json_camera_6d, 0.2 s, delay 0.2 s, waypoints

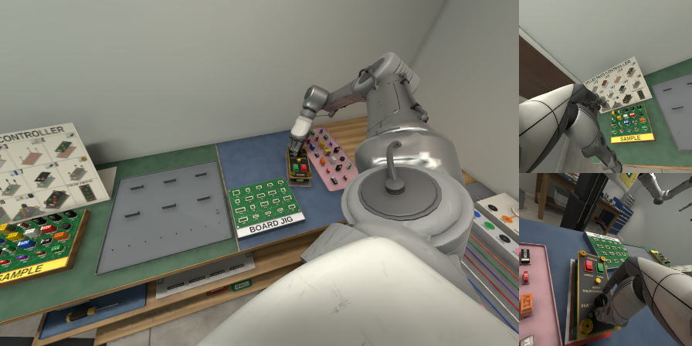R 171 -96 846, -3 69 73, -56 59 -58, 17, tips 15 27 134, 17 74 135, 7 47 80, -11 43 71. L -599 67 239, 0 66 75, 63 58 -51, 104, tips 9 10 133, 25 -112 135, 6 -113 135, -11 -113 131. Base. Head -39 48. Camera 641, 0 -66 -75
{"right": {"position": [0.171, -0.096, 0.846], "rotation": [0.826, 0.426, -0.370, -0.564, 0.588, -0.580], "gripper": 0.017, "thumb": [0.015, 0.027, 0.134], "index": [0.017, 0.074, 0.135], "middle": [0.007, 0.047, 0.080], "ring": [-0.011, 0.043, 0.071]}, "left": {"position": [-0.599, 0.067, 0.239], "rotation": [0.773, -0.474, 0.421, 0.634, 0.578, -0.513], "gripper": 0.104, "thumb": [0.009, 0.010, 0.133], "index": [0.025, -0.112, 0.135], "middle": [0.006, -0.113, 0.135], "ring": [-0.011, -0.113, 0.131]}, "base": [0.000, 0.000, 0.000], "head": [-0.686, 0.844]}

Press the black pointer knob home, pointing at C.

{"right": {"position": [0.171, -0.096, 0.846], "rotation": [0.828, 0.417, -0.375, -0.560, 0.590, -0.581], "gripper": 0.008, "thumb": [0.016, 0.033, 0.134], "index": [0.017, 0.068, 0.135], "middle": [0.007, 0.047, 0.079], "ring": [-0.011, 0.043, 0.071]}, "left": {"position": [-0.599, 0.066, 0.239], "rotation": [0.773, -0.475, 0.420, 0.634, 0.579, -0.513], "gripper": 0.104, "thumb": [0.009, 0.010, 0.133], "index": [0.025, -0.112, 0.135], "middle": [0.006, -0.113, 0.135], "ring": [-0.011, -0.113, 0.131]}, "base": [0.000, 0.000, 0.000], "head": [-0.684, 0.844]}
